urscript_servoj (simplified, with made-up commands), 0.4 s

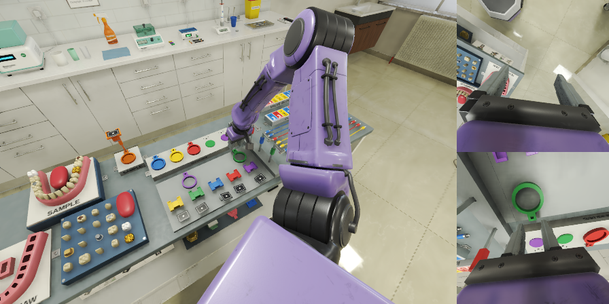R joints 151 40 -29 107 -29 -17 9, 424 -538 47, 25 -10 -96, 37 93 0, 34. L joints 161 -17 -50 107 52 -89 -29, 380 448 343, 0 0 -100, 0 100 0, 94. Torso joints 825. Base. Head -53 48. Camera 98 -62 649, 40 -53 -75, -80 -61 0
right: servoj([2.6326, 0.6961, -0.4999, 1.8702, -0.5008, -0.3033, 0.1640])
right: rq_move(162)
left: servoj([2.8153, -0.2890, -0.8773, 1.8680, 0.9059, -1.5531, -0.5001])
left: rq_move(0)
set_torso([0.825])
set_base([0.000, 0.000, 0.0000])
set_head([-0.9197, 0.8454])

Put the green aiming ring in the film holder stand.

right: servoj([2.5286, 0.7184, -0.4592, 1.8399, -0.5191, -0.2355, 0.1568])
set_base([0.000, 0.000, 0.0004])
